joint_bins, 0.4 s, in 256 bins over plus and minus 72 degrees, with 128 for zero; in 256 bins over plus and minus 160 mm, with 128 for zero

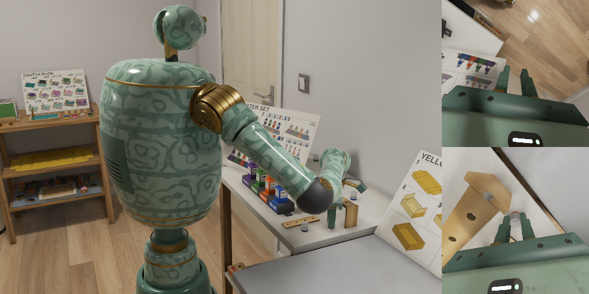R joints 28 50 -38 102 87 -109 -66, 411 -328 21, 1 0 -100, -71 -71 -1, 21. L joints 80 72 -81 109 117 -104 77, 420 379 177, 0 -1 -100, -14 99 -1, 24. Torso joints 376. Base. Camera -541 -1064 691, 55 77 -33, 81 -59 -3

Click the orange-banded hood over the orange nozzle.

140 134 124 141 148 112 147 1 128 128 128 128 128 128 128 55 128 128 128 128
